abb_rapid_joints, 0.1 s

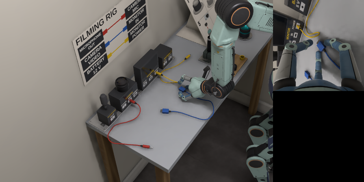R joints -32 48 128 -117 59 0, 445 90 23, 70 -42 -58, -50 30 -82, 37, tips 0 -26 147, 23 13 147, -23 13 147. Torso joints 280. Base. Camera 233 1287 1309, 24 -64 -73, -96 -25 -9
MoveAbsJ [-32.2,47.7,127.6,-116.8,59.1,-0.5], vmax, fine, tool0;
g_MoveTo 36.5;
Set_thumb [0.0,-26.2,146.7];
Set_index [22.8,12.9,146.5];
Set_middle [-22.8,13.1,146.8];
Set_torso [280.2];
Set_base [0.0,0.0,0.0];

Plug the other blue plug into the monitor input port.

MoveAbsJ [-31.8,48.3,127.2,-117.4,59.2,-0.2], vmax, fine, tool0;
g_MoveTo 13.6;
Set_thumb [0.0,-13.8,146.7];
Set_index [12.6,6.7,146.5];
Set_middle [-11.5,6.7,146.7];
